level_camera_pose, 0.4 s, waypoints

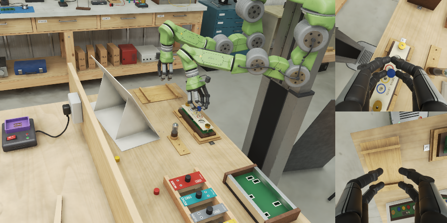R 41 711 1441, 0 100 0, 28 0 -96, 33, tips 18 -24 146, 18 24 147, -18 24 147, -18 -24 147. L 218 724 1174, 36 86 -35, -69 0 -72, 0, tips 18 5 146, 18 -8 146, -18 -16 146, -18 17 146. Base. Camera 837, 4 54 84, 100 -8 0
R510678610500600500528500404033t500500500i500500500m500500500r500500500 L555681543536586465431500428000t500500500i500500500m500500500r500500500 B500500500

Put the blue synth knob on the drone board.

Ri500500501r500501500 L554682552532587462423500436000t500497499i500504498m500505498r500496499
